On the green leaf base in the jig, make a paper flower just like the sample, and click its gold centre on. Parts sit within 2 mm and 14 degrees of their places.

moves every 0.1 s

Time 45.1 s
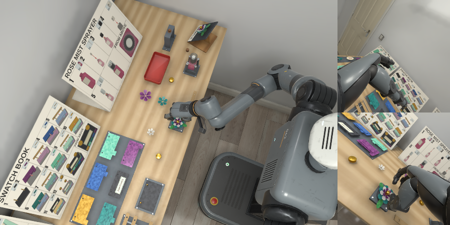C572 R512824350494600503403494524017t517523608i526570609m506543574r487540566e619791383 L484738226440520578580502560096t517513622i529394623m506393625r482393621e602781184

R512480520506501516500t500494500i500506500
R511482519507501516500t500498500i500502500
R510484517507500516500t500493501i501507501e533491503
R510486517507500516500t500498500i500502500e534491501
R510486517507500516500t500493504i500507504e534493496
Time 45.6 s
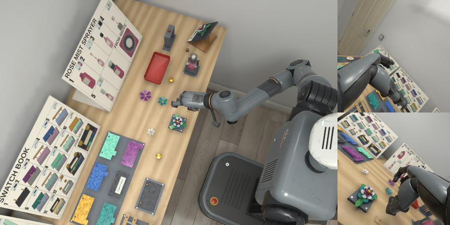C572 R517814360466593514410463522027t517516608i527576610m506543574r487540567e637787385 L484738226441520578580502560096t517513622i529394623m506393625r482393621e602781184

R510487518507500516500t500490511i501510511e534494491
R510487519507501517500t500490511e533496486
R511488520508501517500i500505506
R512489521508500516500
R512490523507500516500
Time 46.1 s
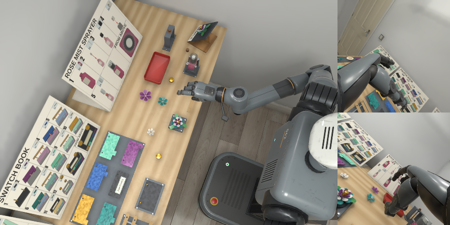C572 R521806371440576526425435515043t517506620i527587621m506543574r487540567e655785377 L484738226441520578580502560096t517513622i529394623m506393625r482393621e602781184

R511494523506500513500e524507466
R510500520504500509500e516507471
R506502512502500505500e508505482
Re502502493
hold
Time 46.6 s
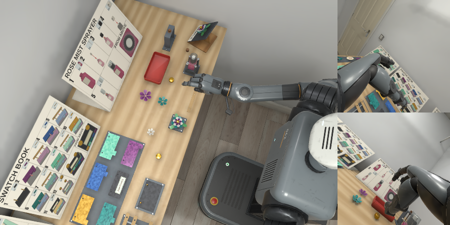C572 R525804378430565530435425510043t517506620i527587621m506543574r487540567e663787366 L484738226440520578580502560096t517513622i529394623m506393625r482393621e602781184

hold
hold
hold
hold
hold
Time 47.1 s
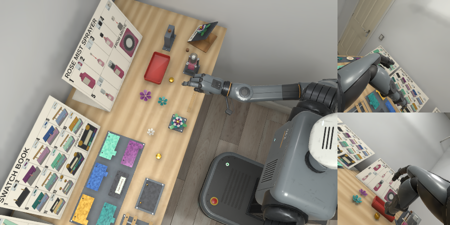C572 R525804378430565530435425510043t517506620i527587621m506543574r487540567e662787366 L484738226440520578580502560096t517513622i529394623m506393625r482393621e602781184

hold
hold
hold
hold
hold
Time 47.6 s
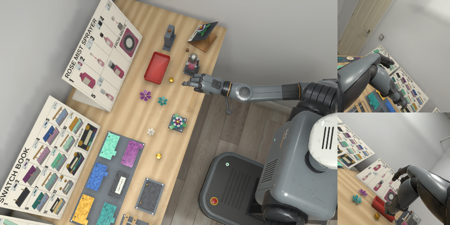C572 R525804378430565530435425510043t517506620i527587621m506543574r487540567e662787366 L484738226440520578580502560096t517513622i529394623m506393625r482393621e602781184

done
